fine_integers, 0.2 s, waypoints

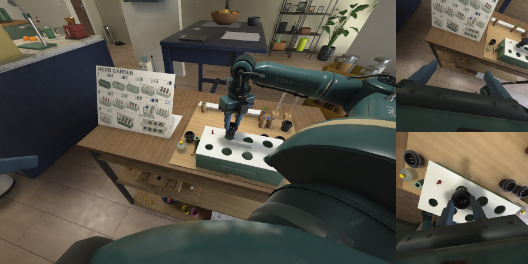R 372 -399 166, 0 0 -100, -19 -98 0, 37. L 429 149 319, 50 -51 -70, -71 -71 1, 110. Base. Head -35 44. Camera 97 -47 532, 59 -42 -69, -58 -82 0
37232,-39940,16581,31250,-2976,-49,3719,42879,14888,31920,24507,-10111,10170,11000,0,0,0,-6129,7598

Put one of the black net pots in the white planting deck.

37231,-39940,15581,31247,-2977,-52,3167,42878,14890,31915,24507,-10110,10169,11000,-3,6,-3,-6124,7598
